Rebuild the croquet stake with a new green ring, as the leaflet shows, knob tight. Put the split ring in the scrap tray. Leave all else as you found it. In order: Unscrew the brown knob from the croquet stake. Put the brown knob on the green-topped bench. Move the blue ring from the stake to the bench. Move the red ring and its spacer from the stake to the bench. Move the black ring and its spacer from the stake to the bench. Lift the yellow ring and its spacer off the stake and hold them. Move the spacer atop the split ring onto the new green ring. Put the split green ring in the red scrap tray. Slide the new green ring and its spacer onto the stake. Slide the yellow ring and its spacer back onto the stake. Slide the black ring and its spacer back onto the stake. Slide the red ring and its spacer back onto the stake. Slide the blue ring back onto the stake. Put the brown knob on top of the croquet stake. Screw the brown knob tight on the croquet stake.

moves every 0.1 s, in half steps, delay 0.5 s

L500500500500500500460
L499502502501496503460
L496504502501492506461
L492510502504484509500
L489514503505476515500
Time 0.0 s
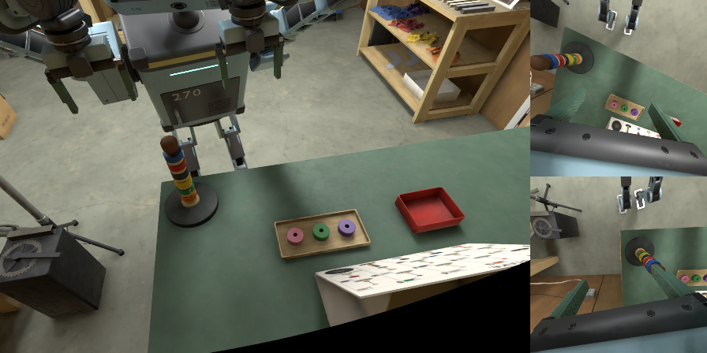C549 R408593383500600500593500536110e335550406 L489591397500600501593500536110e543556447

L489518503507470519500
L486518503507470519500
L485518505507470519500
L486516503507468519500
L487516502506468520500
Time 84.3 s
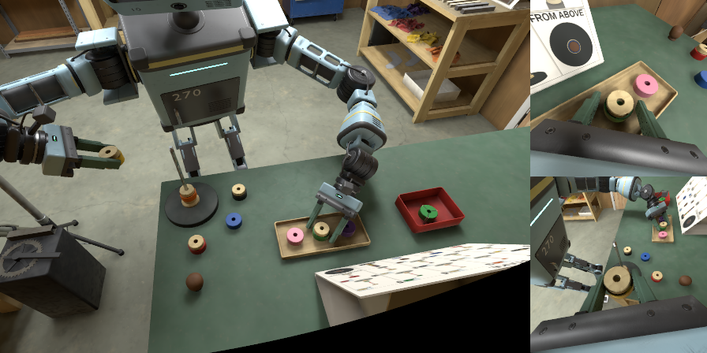C549 R412613363569561540551500414044e320602391 L529678349450561439423500564062e566631458

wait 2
L500488500
L500472500
L497450501
L491436504
L479432508500502500500
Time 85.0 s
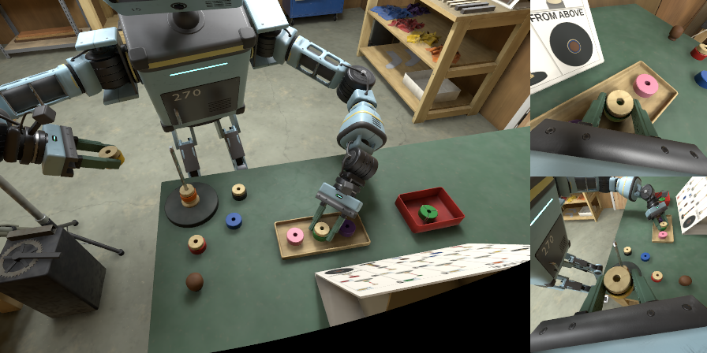C549 R412613363569561540551500414044e320602391 L529678349450561439423500564044e566631458

L465436511500506500500
L454444514500506500500e507466497
L446452516500506500500
L440456517500508500500
L437458518500508500500
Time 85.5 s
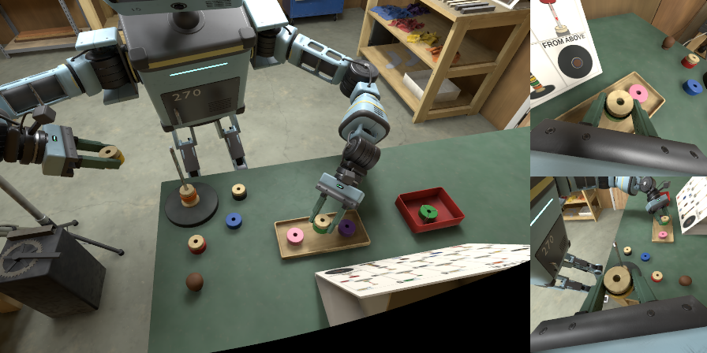C549 R412613363569561540551500414044e320602391 L528667350450561439423501563044e568627458

L437458518502508501500
L437460518502508501500
L439458519500506500500
L439460519500506500500
L439458519500508500500
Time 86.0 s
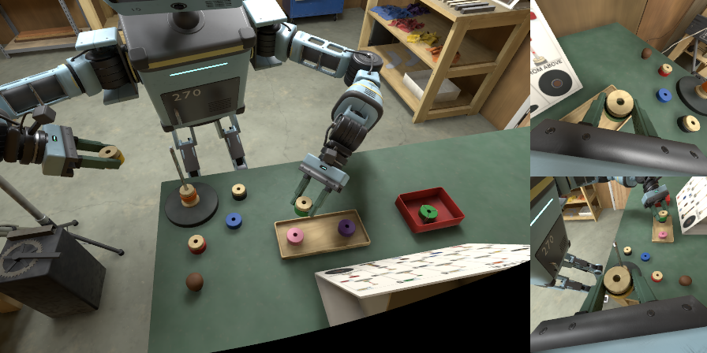C549 R412613363569561540551500414044e320602391 L512652354447562442427501568044e570618457

L437458518500508500500
L439458519500508500500
L438460520500508500500
L439460519500506500500e486470477
L439458519500506500500
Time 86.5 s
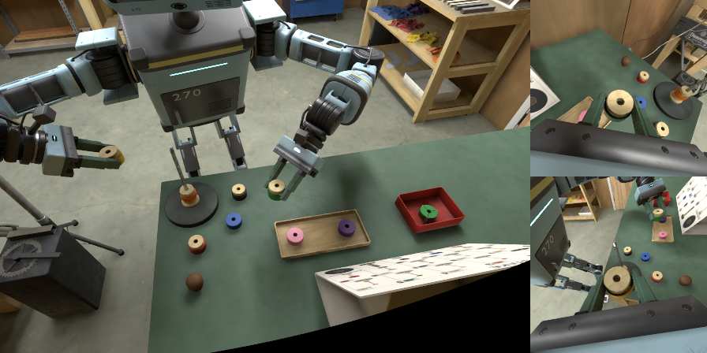C549 R412613363569561540551500414044e320602391 L497642358443562446431500572044e569614454

L439458519500508500500
L439460519500508500500
L439460519500506500500
L439460519500506500500
L436462519500508500500
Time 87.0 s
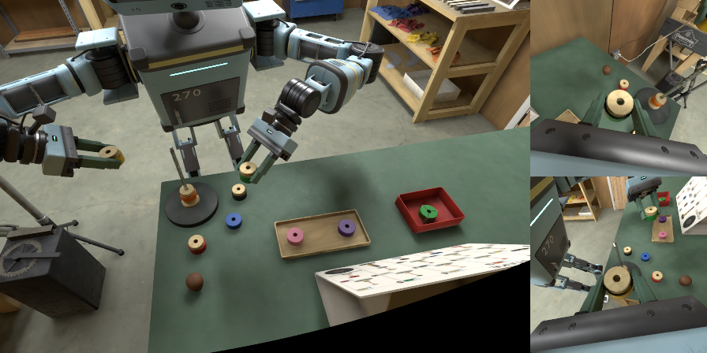C549 R412613363569561540551500414044e320602391 L481631363440562449436501577044e565607448

L433464520499508502500
L432474519500508500500
L431480521500506500500e466472472
Re500500500 L428488521502506501500
L430496522500508500500
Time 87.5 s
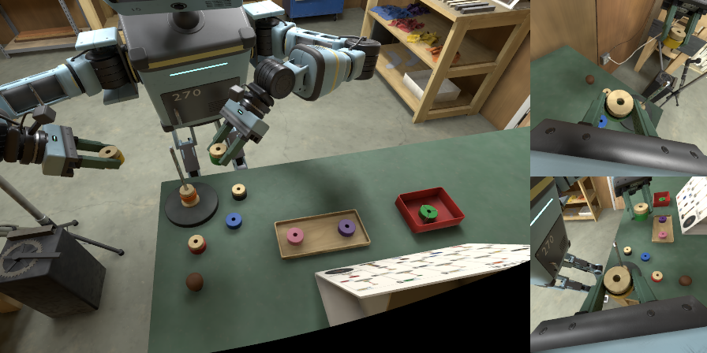C549 R412613363569561540551500414044e320602391 L463619369437562454441501581044e558599439

L433506520500508500500
L442500518e469486478
L464512513500502500500e476492485
L482518506500502500500e493506493
Le501508498
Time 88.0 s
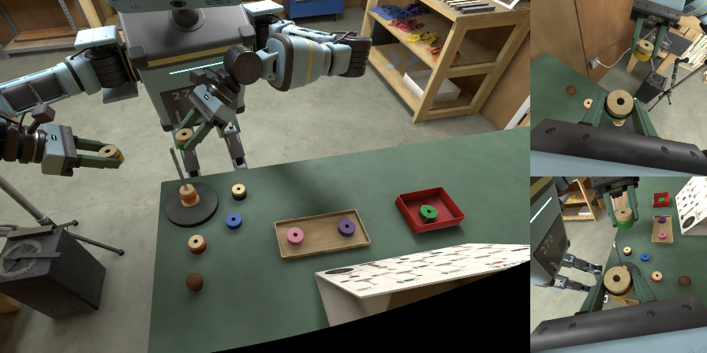C549 R412614363568561540551500414044e320601391 L446615374434562458446500584044e550594433

L500508500
hold
hold
hold
L500504500
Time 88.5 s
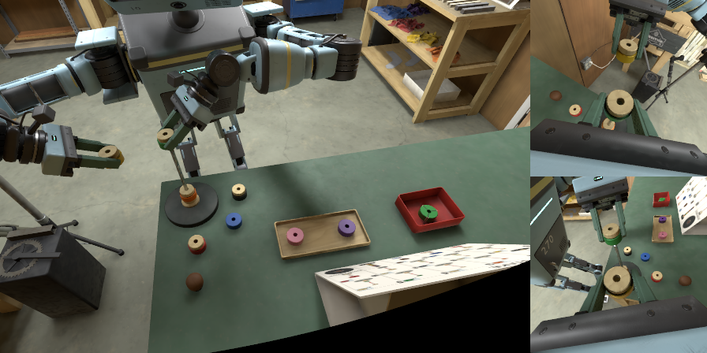C549 R412614363569561540551500414044e320602391 L435617377433562460449500586044e543593427

L500508500
L500510500
L502512501
L502512501
L500512500
L500512500
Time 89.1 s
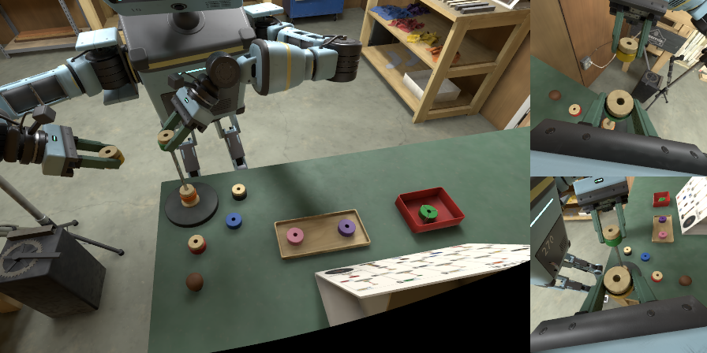C549 R412613363569561540551500414044e320602390 L435618377433562460449501586044e543594427

L500512500
L501510498
L500510500
L500506500
hold
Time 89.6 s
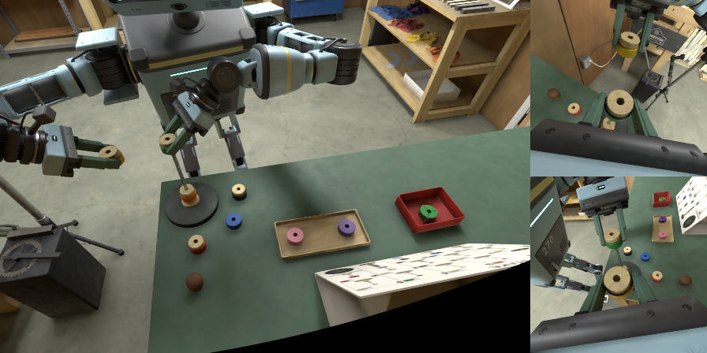C549 R412613363569561540551500414044e320602390 L435621377433562460449500586044e543596427

hold
L500512500
L500528500
L500550500
L502568501e504536500
